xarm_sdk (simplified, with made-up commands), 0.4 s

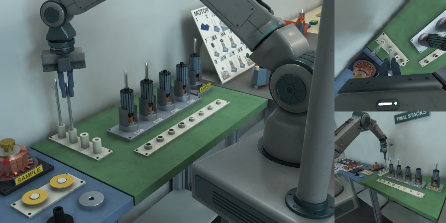R 629 255 942, 0 0 -100, -43 -90 0, 9. Camera -407 765 1407, 69 -58 -43, -65 -76 -1
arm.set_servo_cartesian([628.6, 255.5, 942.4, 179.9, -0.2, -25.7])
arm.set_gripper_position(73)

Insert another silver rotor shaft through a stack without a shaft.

arm.set_servo_cartesian([628.3, 255.5, 946.3, 179.9, -0.2, -25.7])
arm.set_gripper_position(1)
